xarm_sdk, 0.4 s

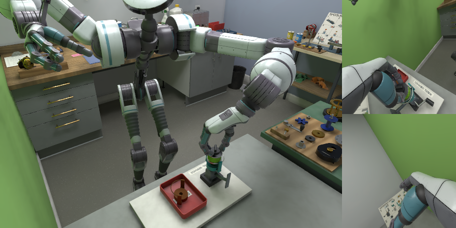R 595 -349 518, 57 73 -38, 82 -54 19, 119, tips 21 -14 152, 30 130 154, 6 130 155. L 726 50 173, 1 -1 -100, 16 99 0, 25, tips 22 -35 153, 33 -81 154, 8 -81 154. Base. Camera 1271 -335 735, -78 31 -54, 37 93 0
right.set_servo_cartesian([594.8, -348.7, 518.2, 153.9, -64.7, 80.3])
right.set_gripper_position(850)
right.move_thumb(21.4, -13.6, 151.9)
right.move_index(29.9, 129.6, 153.6)
right.move_middle(5.8, 130.3, 154.5)
left.set_servo_cartesian([726.0, 49.7, 172.9, -179.8, 0.4, 170.7])
left.set_gripper_position(177)
left.move_thumb(22.1, -35.4, 152.7)
left.move_index(33.5, -80.5, 154.2)
left.move_middle(8.4, -80.5, 154.0)
base.move(0.0, 0.0, 0.0)

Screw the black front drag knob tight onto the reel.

right.set_servo_cartesian([595.0, -348.8, 517.7, 153.9, -64.7, 80.3])
right.move_thumb(21.2, -13.5, 151.9)
right.move_index(30.0, 129.5, 153.6)
right.move_middle(5.7, 130.2, 154.5)
left.set_servo_cartesian([727.0, 47.9, 173.7, -179.6, 0.1, 119.1])
left.set_gripper_position(70)
left.move_thumb(21.7, -49.8, 148.7)
left.move_index(32.5, -72.5, 152.2)
left.move_middle(8.4, -74.5, 152.0)
